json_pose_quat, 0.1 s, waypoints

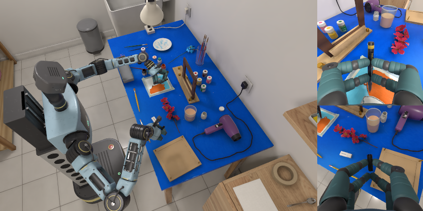R 469 -229 149, 51 25 -82, 43 -90 -1, 6, tips 18 -11 131, 19 11 131, -19 6 130, -19 -6 130. L 654 144 59, 38 -73 -57, -88 -47 0, 1, tips 19 9 107, 19 -8 107, -19 -8 107, -19 9 107. Base. Camera 304 -738 1185, 18 53 -83, 93 -38 -5
{"right": {"position": [0.469, -0.229, 0.149], "rotation": [0.068, -0.931, -0.208, -0.291], "gripper": 0.006, "thumb": [0.018, -0.011, 0.131], "index": [0.019, 0.011, 0.131], "middle": [-0.019, 0.006, 0.130], "ring": [-0.019, -0.006, 0.130]}, "left": {"position": [0.654, 0.144, 0.059], "rotation": [0.238, 0.759, -0.458, 0.396], "gripper": 0.001, "thumb": [0.019, 0.009, 0.107], "index": [0.019, -0.008, 0.107], "middle": [-0.019, -0.008, 0.107], "ring": [-0.019, 0.009, 0.107]}, "base": [0.000, 0.000, 0.000]}

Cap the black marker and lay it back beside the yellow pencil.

{"right": {"rotation": [0.073, -0.931, -0.206, -0.291], "gripper": 0.000, "thumb": [0.018, -0.004, 0.128], "index": [0.021, -0.001, 0.126], "middle": [-0.019, -0.003, 0.126], "ring": [-0.019, 0.003, 0.125]}, "left": {"position": [0.653, 0.147, 0.057], "rotation": [0.238, 0.759, -0.457, 0.398], "gripper": 0.000, "thumb": [0.019, -0.001, 0.100], "index": [0.019, 0.007, 0.092], "middle": [-0.019, 0.006, 0.096], "ring": [-0.019, -0.005, 0.094]}}
